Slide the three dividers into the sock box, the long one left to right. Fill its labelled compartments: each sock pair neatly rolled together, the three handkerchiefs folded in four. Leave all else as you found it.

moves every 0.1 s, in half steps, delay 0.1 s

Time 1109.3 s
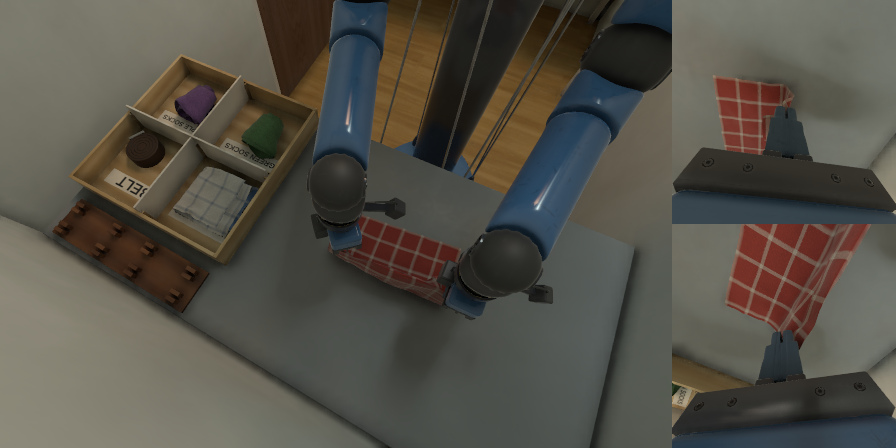C568 R496651305501600499529499404002e506578385 L546653280501600500457500410002e592581345

R509518521498470496500 L510526527500496500500
R510516519498470496500 L512526528
R508514518496470495500 L512526528500498500500
R506512517496470495500 L511526525
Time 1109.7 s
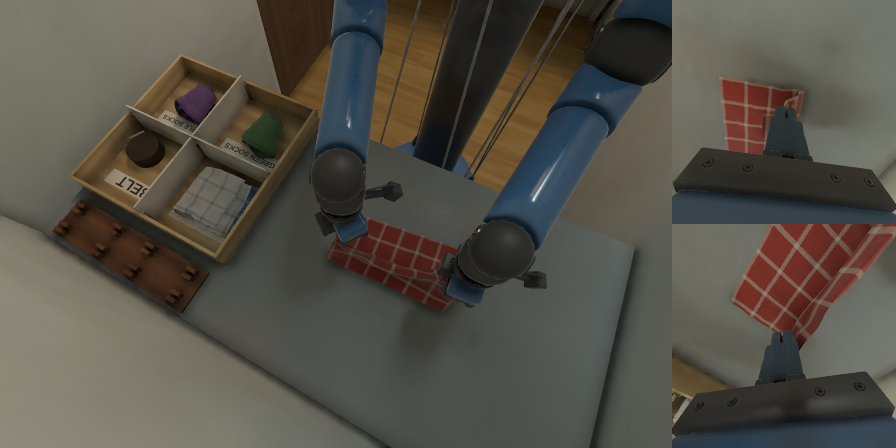C568 R498655310504600498549496413002e507580389 L549659286501600500460501408002e595582349

R506512517497470498500 L513526526500498500500
R508510514497470498500 L510524527
R508510514497472498500 L511522525
R505508512497474498500 L510520522
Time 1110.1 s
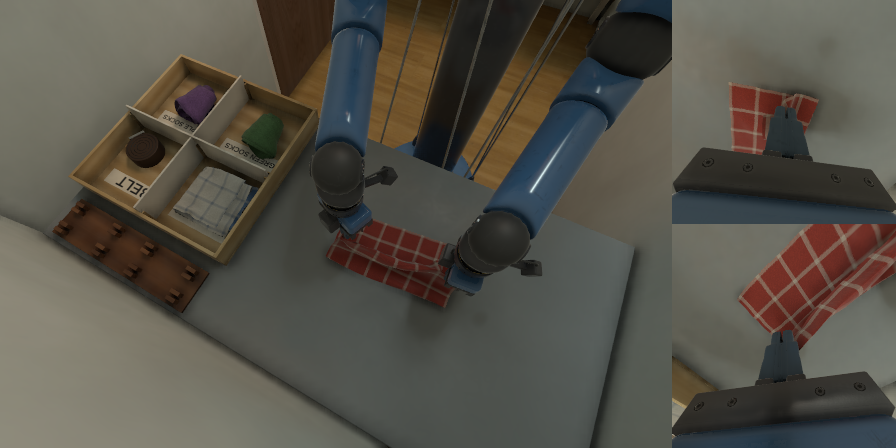C568 R500657313507600496567492426002e507581393 L551665292501600500461500408002e597583353

R505506512495474497500 L509520521
R505506512495474497500 L509520521
R506506510497474498500 L510518519
R504506509497474498500 L508516518
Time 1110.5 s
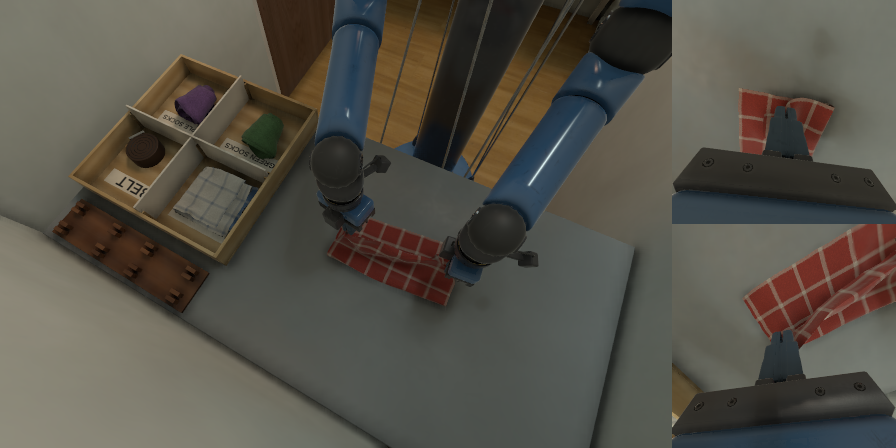C568 R501659316510599494580489442002e507582396 L553669296501600500461500408002e599583355

R504504509497474498500 L508514518
R503502506497476498500 L507512516
R502500504498486499500 L504508509
R501500503
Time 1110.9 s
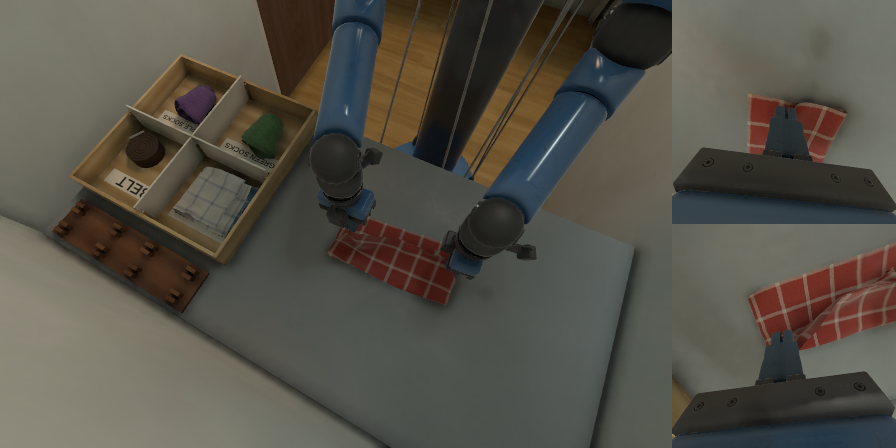C568 R502660317512599494589486457002e507582397 L555672300501600500461500408002e601583357

hold
hold
L499502502505500499500
L495504504509500496500
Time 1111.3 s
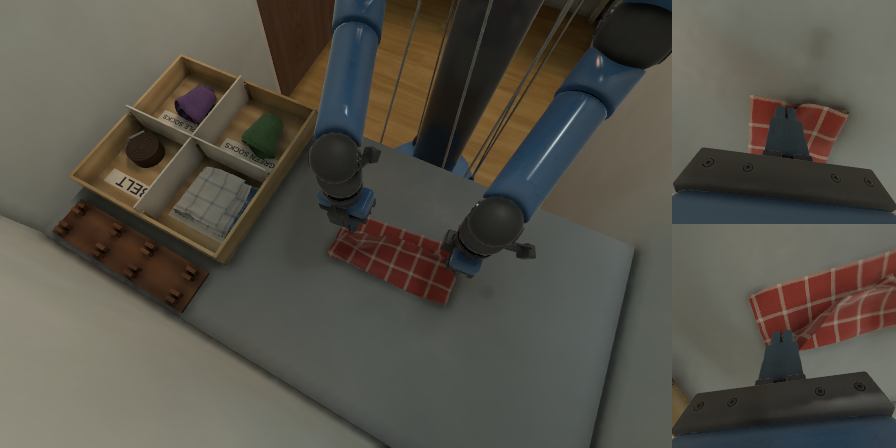C568 R502660318512599494590486458002e507582398 L555673300501600502461502408002e600583356

L495504504512500495500
L498504503512500495510
L499502502506500497507
L500502500500500500514
